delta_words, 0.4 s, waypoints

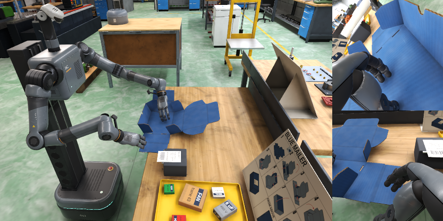R -193 783 947, 5 79 62, 98 10 -19, 62, tips 16 7 124, 27 86 125, 6 86 125, -16 86 121. L -44 823 1238, 19 98 -3, -1 4 100, 50, tips 15 -16 123, 27 -83 125, 6 -82 124, -16 -84 121. Base. Camera 843, -2 53 85, 100 4 0

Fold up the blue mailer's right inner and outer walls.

R left 5 down 6 near 30 tipaway 16 cw 6 tipleft 4t501500500i500501501m500500500r500500500 L down 17 away 4 tipleft 1 open 3t502503500i500501500r500500500 B500500500
